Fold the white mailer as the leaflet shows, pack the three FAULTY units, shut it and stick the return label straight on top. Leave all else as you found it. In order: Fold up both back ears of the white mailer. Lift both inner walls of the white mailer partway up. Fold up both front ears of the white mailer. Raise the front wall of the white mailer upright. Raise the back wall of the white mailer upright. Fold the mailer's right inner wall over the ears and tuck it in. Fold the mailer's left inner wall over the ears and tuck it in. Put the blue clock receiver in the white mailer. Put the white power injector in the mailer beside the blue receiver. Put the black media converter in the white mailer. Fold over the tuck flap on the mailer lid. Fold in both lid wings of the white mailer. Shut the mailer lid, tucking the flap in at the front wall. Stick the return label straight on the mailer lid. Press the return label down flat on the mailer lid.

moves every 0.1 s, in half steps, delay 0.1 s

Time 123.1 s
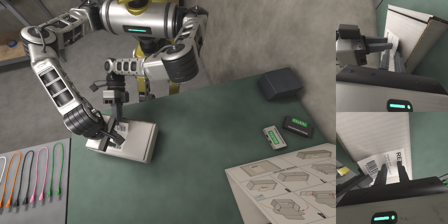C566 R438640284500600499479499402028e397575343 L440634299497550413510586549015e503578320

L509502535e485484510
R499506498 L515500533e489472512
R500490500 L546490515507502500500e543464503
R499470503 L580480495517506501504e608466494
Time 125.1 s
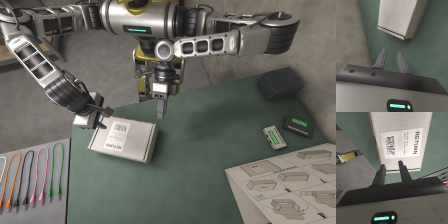C566 R428628300500600500495500400035e382566352 L485624301486574435515567573031e564574335

R413484542501464502500 L500500500
R413484542501464502506
R413486542500464500500
R412486541500464500513
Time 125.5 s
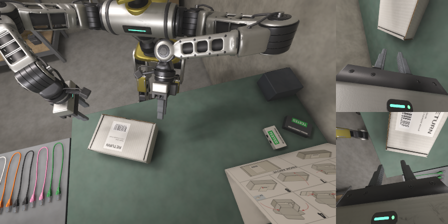C566 R409624309500600499522499402047e366565364 L485624301486574435515567573031e564574335

R412486541503464501500e444512560
R420486538503466501500e454510558
R450492526501478502500
hold
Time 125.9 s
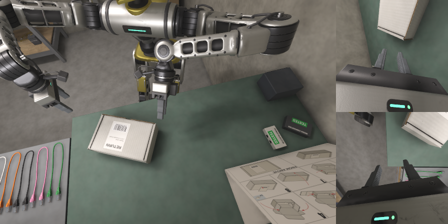C566 R392621317500600500545499411060e353568377 L485624301486574435515567573031e564574335

R500500500
hold
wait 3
R499500498
hold
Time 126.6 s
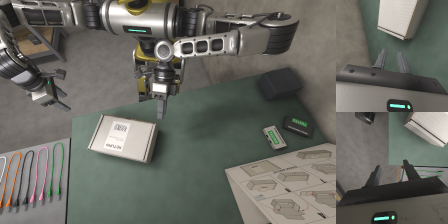C566 R391621318500600500547500412060e352569378 L485624301486574435515567573031e564574335

hold
hold
hold
hold
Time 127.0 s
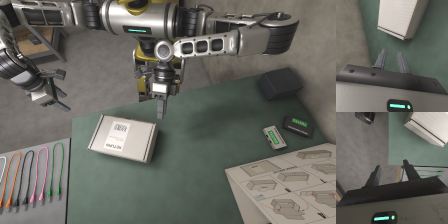C566 R391621318500600500547500412060e352569378 L485624301486574435515567573031e564574335

hold
hold
hold
hold
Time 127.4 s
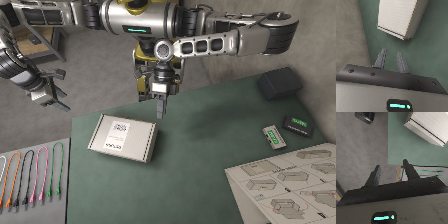C566 R391621318500600500547500412060e352569378 L485624301486574435515567573031e564574335

done
